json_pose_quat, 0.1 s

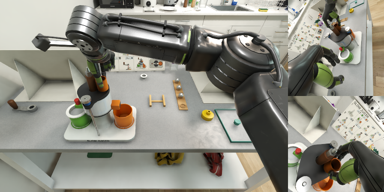R 505 149 1056, 2 1 -100, 98 18 2, 29, tips 15 25 124, 24 69 125, 6 70 124, -10 43 56, -22 42 51. L 387 414 1127, 0 0 -100, -57 82 0, 33, tips 15 -23 125, 24 -71 125, 7 -71 125, -10 -40 66, -21 -40 59. Base. Head 0 41. Camera 106 4 1337, 75 0 -66, 0 -100 0
{"right": {"position": [0.505, 0.149, 1.056], "rotation": [0.005, 0.641, 0.767, 0.008], "gripper": 0.029, "thumb": [0.015, 0.025, 0.124], "index": [0.024, 0.069, 0.125], "middle": [0.006, 0.070, 0.124], "ring": [-0.010, 0.043, 0.056], "little": [-0.022, 0.042, 0.051]}, "left": {"position": [0.387, 0.414, 1.127], "rotation": [0.001, 0.298, -0.954, 0.000], "gripper": 0.033, "thumb": [0.015, -0.023, 0.125], "index": [0.024, -0.071, 0.125], "middle": [0.007, -0.071, 0.125], "ring": [-0.010, -0.040, 0.066], "little": [-0.021, -0.040, 0.059]}, "base": [0.000, 0.000, 0.000], "head": [0.000, 0.722]}

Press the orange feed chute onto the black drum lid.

{"right": {"position": [0.505, 0.149, 1.054], "rotation": [0.005, 0.642, 0.767, 0.008], "gripper": 0.014, "thumb": [0.017, 0.051, 0.116], "index": [0.022, 0.055, 0.122], "middle": [0.005, 0.058, 0.120], "ring": [-0.011, 0.042, 0.056], "little": [-0.022, 0.042, 0.052]}, "left": {"index": [0.024, -0.072, 0.126]}, "head": [-0.002, 0.723]}
